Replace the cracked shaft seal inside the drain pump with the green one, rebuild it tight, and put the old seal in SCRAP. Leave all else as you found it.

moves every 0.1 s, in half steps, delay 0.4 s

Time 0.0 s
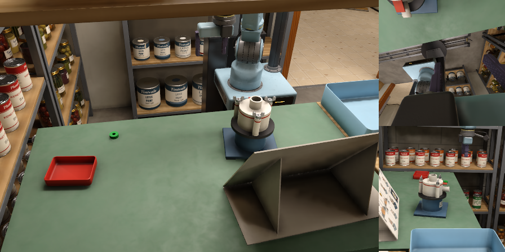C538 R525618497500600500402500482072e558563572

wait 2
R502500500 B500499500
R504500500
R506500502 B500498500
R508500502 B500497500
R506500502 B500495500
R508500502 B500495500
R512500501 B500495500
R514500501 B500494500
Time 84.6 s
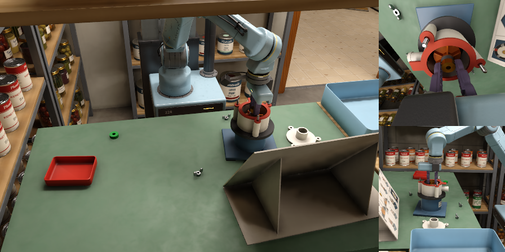C538 R548647462500600500536500407023e494581521

R497494490502400502500e483518479
R499494490502402500500e481520477
R500494492500426500500e481520479
R500500496500464500500
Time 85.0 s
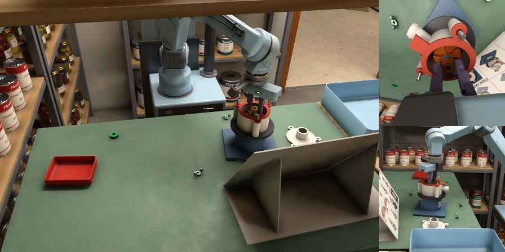C538 R547647460500600500591500458023e490584518

hold
R500500500
hold
R498490500
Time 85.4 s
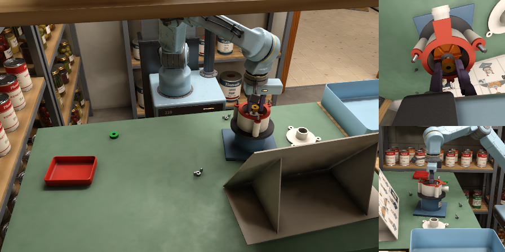C538 R546646459500600500600500509023e486587514

R492474500500504500500
R472470499500510500500
R444482497500518500500
R424498496500524500500
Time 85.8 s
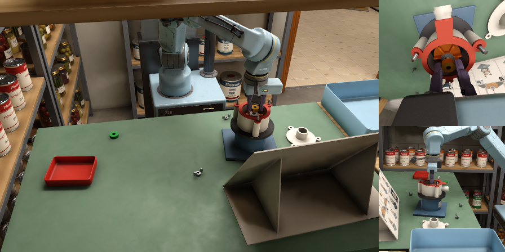C538 R546646459500600500600500509023e487587514

R416508496500528500500
R422516496500528500500
R438526497500524500500e458496510
R442546499500526500500
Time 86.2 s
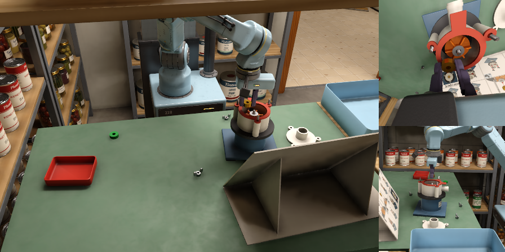C538 R535642458500600500600500497023e481583518

R432568497500534500500
R428586496500538500500
R436596497500538500500
R450594499500534500500
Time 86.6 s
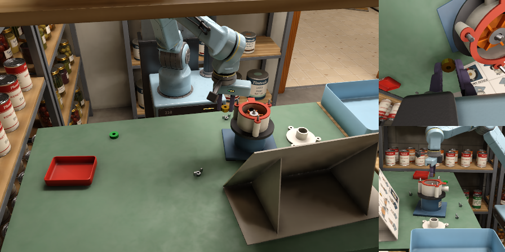C538 R520648457500600500597500477023e471582521

R464584498500526500500
R480566499498516500500
R490548501
R496530500500502500500
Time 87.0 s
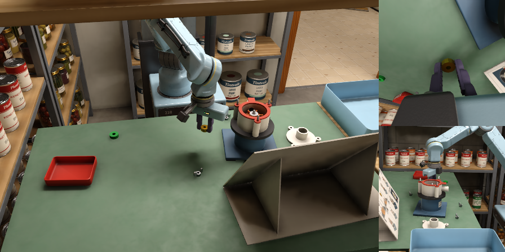C538 R507668457500600500587500450023e464585519

R498520500
R500510500
hold
hold
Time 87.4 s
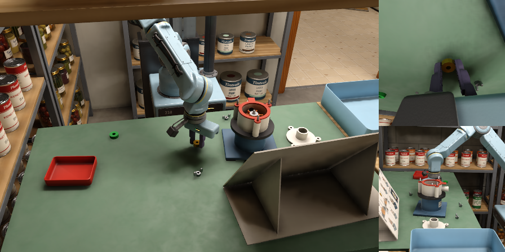C538 R503679456500600500583500444023e463589515

R500500500
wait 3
R500500500500500500510
R500500500500500500508
hold
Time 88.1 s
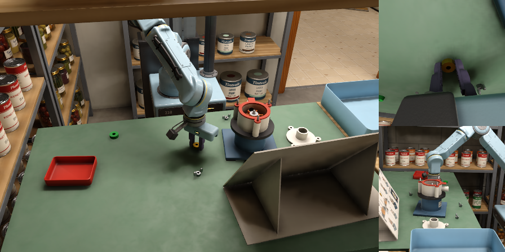C538 R503680456500600500583500444023e462589515

hold
hold
hold
R498488502
R498470504
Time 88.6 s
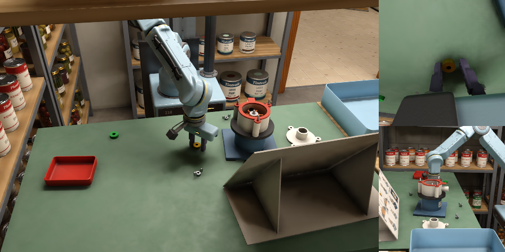C538 R503680457500600500583500444031e462589515

R510440503500498500500
R528418503500496500500
R546404506500494500500
R560402505500492500500
R570404504500492500500
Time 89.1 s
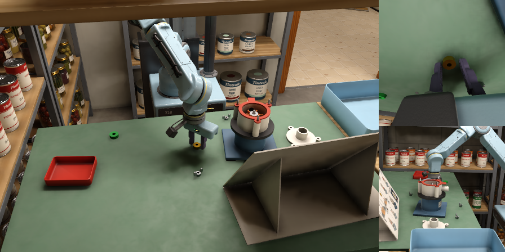C538 R503676457500600500583500444031e463586518

R578412506500492500500
R588426508500494500500
R598440507500494500500
R598468507500492500500
